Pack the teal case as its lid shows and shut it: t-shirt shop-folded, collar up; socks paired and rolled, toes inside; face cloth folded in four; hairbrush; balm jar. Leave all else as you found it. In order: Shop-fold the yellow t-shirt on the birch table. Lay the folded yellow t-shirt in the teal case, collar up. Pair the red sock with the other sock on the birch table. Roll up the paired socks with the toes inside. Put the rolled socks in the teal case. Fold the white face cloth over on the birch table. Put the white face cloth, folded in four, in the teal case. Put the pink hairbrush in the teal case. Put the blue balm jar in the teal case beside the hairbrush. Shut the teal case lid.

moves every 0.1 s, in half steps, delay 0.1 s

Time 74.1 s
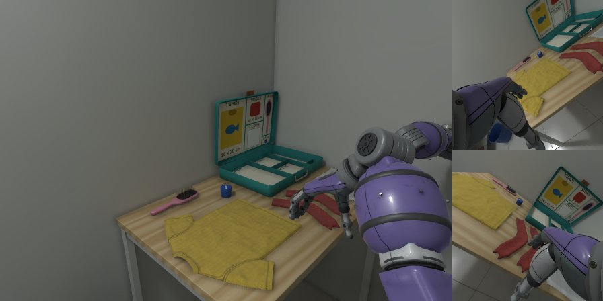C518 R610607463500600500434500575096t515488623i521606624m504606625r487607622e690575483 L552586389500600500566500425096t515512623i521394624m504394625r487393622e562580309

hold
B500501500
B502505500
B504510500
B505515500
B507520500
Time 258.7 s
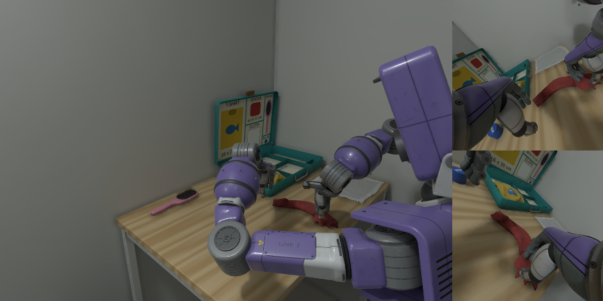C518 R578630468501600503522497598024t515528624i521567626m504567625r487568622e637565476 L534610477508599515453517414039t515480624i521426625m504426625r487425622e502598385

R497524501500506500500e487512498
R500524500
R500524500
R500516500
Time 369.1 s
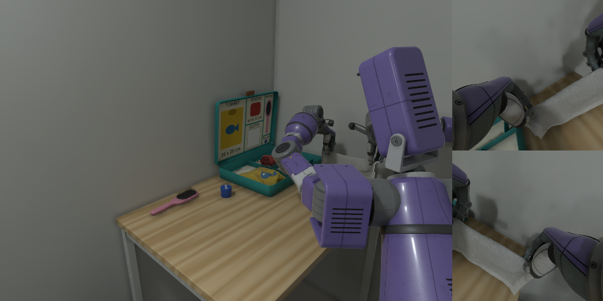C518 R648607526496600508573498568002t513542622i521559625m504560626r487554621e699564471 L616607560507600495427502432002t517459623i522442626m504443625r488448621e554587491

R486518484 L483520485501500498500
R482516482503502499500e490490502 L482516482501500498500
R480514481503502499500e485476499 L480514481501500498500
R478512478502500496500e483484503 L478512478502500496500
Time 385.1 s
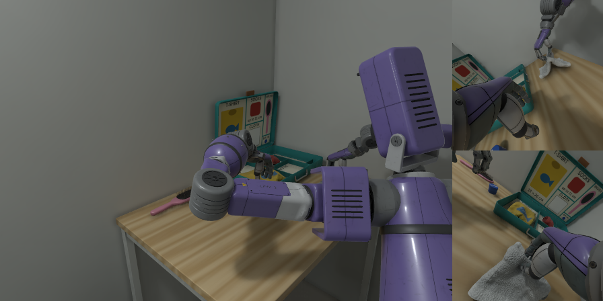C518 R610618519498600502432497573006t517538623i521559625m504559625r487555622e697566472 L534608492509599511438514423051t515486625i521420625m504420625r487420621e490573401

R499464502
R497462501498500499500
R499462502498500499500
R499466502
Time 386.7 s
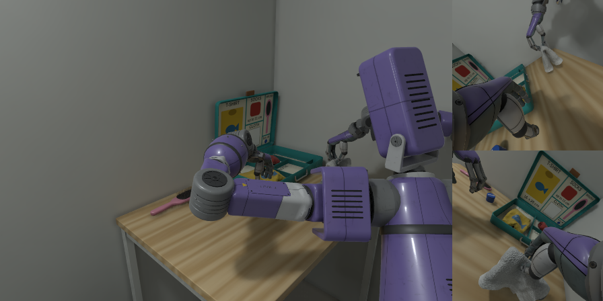C518 R609603519499600500432499573006t517538623i521559625m504559625r487554622e695559471 L534608492509599511438514423051t515486625i521420625m504420625r487420621e490573401

hold
hold
hold
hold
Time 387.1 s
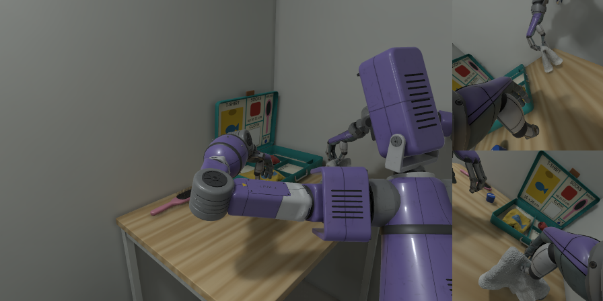C518 R609603519499600500432499573006t517538623i521559625m504559625r488554622e695559471 L534608492509599511438514423051t515486625i521420625m504420625r487420621e490573401

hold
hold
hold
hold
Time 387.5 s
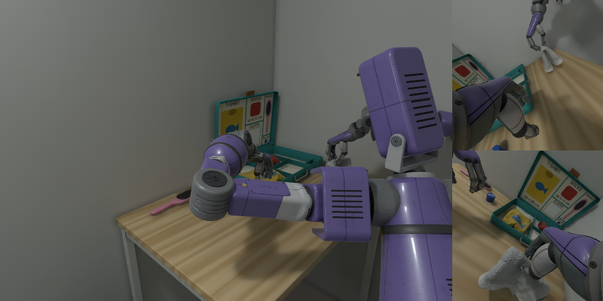C518 R609603519499600500432499573006t517538623i521559625m504559625r487554622e695559471 L534608492509599511438514423051t515486625i521420625m504420625r487420621e490573401

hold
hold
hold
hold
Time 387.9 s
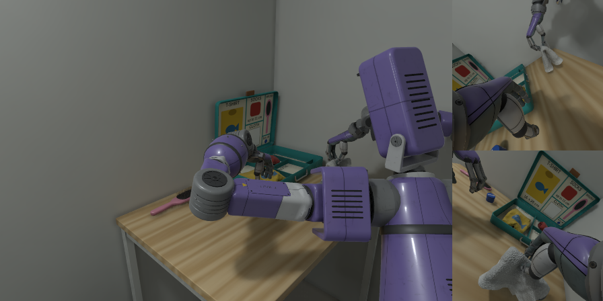C518 R609603519499600500432499573006t517538623i521559625m504559625r487554622e695559471 L534608492509599511438514423051t515486625i521420625m504420625r487420621e490573401

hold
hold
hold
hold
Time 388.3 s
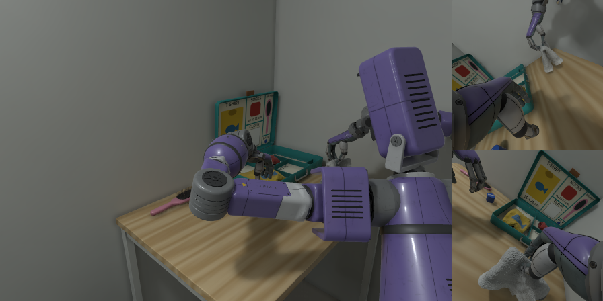C518 R609603519499600500432499573006t517538623i521559625m504559625r488554622e695559471 L534608492509599511438514423051t515486625i521420625m504420625r487420621e490573401

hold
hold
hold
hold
R496492512
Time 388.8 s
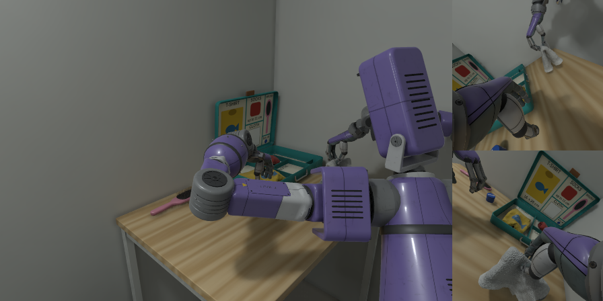C518 R609603519499600500432499573006t517538623i521559625m504559625r488554622e695559471 L534608492509599511438514423051t515486625i521420625m504420625r487420621e490573401

R495484524504500502500
R493482532
R494484535504500504500
R492484538504500504500
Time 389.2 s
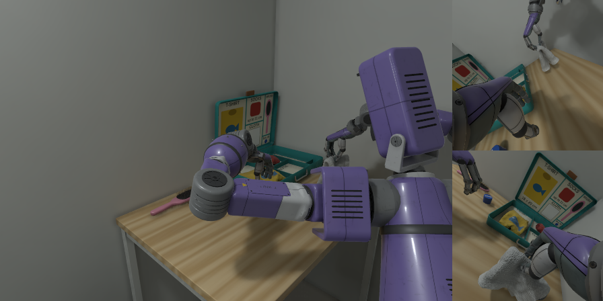C518 R608600524499600502432498573006t517538623i521559625m504559625r488554622e693559472 L534608492509599511438514423051t515486625i521420625m504420625r487420621e490573401

R492486543506500505500
R492490547506500505500
R491494549504500504500
R491496549504500504500e474506512
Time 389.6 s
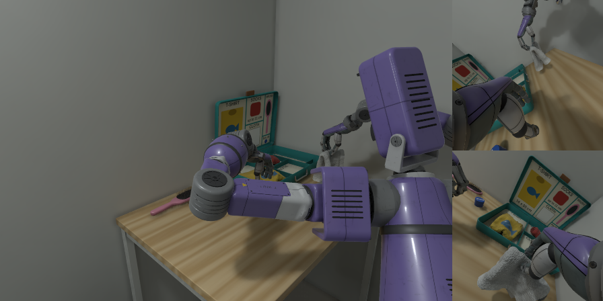C518 R606597534495600505432492573006t517538623i522559625m504559625r488554622e687562475 L534608492509599511438514423051t515486625i521420625m504420625r487420621e490573401

R492496547504500504500
R494498544505500503500
R493500541505500503500
R493498537504500504500
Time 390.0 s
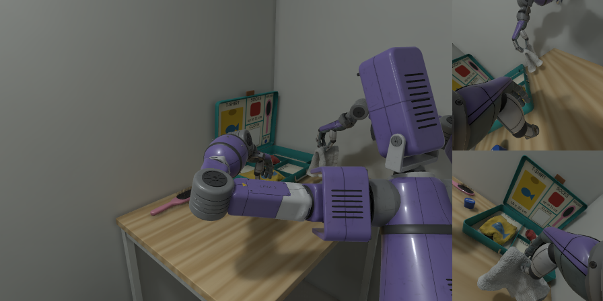C518 R605596544492599508432489572006t517539623i522559625m504559625r488554622e682564477 L534608492509599511438514423051t515486625i521420625m504420625r487420621e490573401

R495498533
R497500519
R499500506502502501500
hold
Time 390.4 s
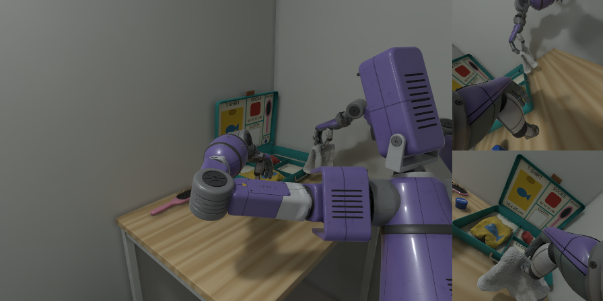C518 R604596550491599509432487572006t517539623i522559625m504559625r488554622e679566479 L534608492509599511438514423051t515486625i521420625m504420625r487420621e490573401

hold
hold
hold
hold
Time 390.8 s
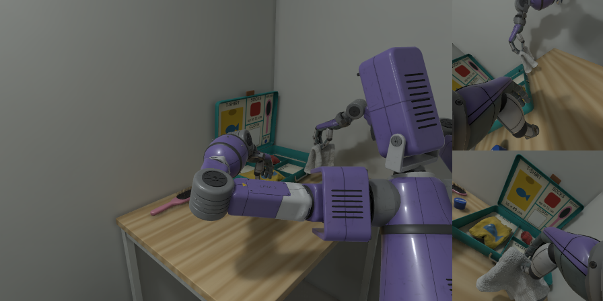C518 R604596550490599510433486573006t517539623i522559625m504559625r488554622e679565479 L534608492509599511438514423051t515486625i521420625m504420625r487420621e490573401

hold
R503500499 B500500501
R510500498 B501501503
R515500496500502500500 B502501506
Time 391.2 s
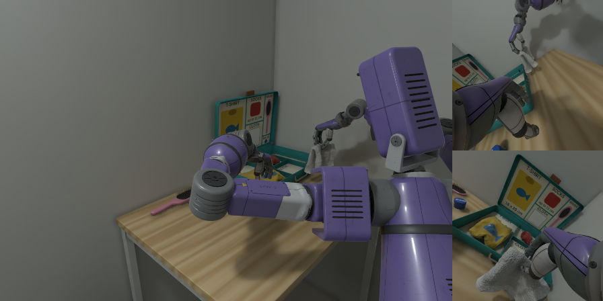C518 R604596550490599510433486573006t517539623i522559625m504559625r488554622e679565479 L533608492509599511438514423051t515486625i521420625m504420625r487420621e490573400

R513500497 B502501506
R507500499
R505500498 B501500501
R508500497500502500500 B501500502
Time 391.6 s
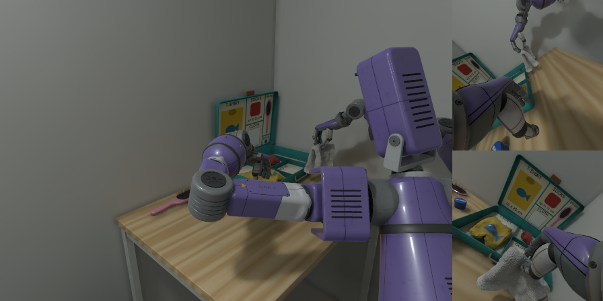C518 R604596550490599510432486572006t517539623i522559625m504559625r488554622e680565480 L532608492509599511439514422051t515486625i521420625m504420625r487420621e490573399

R512500499 B501501504
R514500498500502500500 B502501506
R516500495500502500500 B502501507
R522500496500504500500e522494491 B503502508
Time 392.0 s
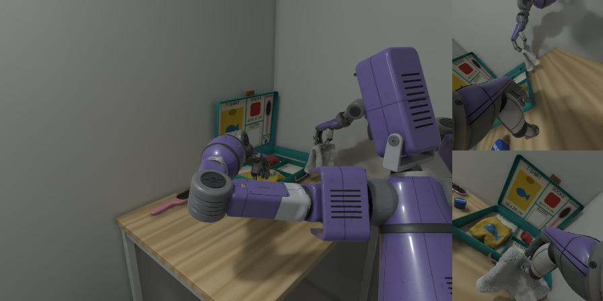C518 R604596550490599510433486572006t517539623i522559625m504559625r488554622e681565480 L530608492509599511440514422051t515486625i521420625m504420625r487420621e489573399

R528500494500504500500e526488488 B503502510
R528500494500504500500e528494489 B504502511
R532498494500506500500 B504502512
R537500494500506500500 B504503513
